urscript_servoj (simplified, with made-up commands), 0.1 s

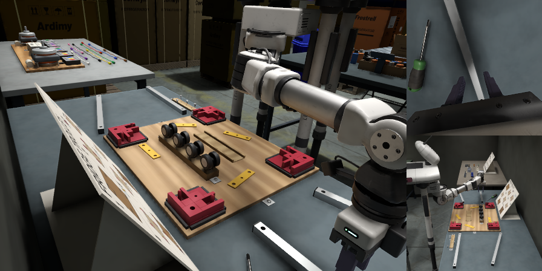R joints -18 98 -96 46 -80 91 -9, 755 455 58, -1 0 -100, -96 28 1, 43. Torso joints 559. Base. Camera 1132 445 420, -71 -55 -45, -63 78 5
servoj([-0.3192, 1.7028, -1.6783, 0.8060, -1.3942, 1.5857, -0.1644])
rq_move(156)
set_torso([0.559])
set_base([0.000, 0.000, 0.0000])

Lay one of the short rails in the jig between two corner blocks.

servoj([-0.3865, 1.6861, -1.6900, 0.6891, -1.4116, 1.5832, -0.2705])
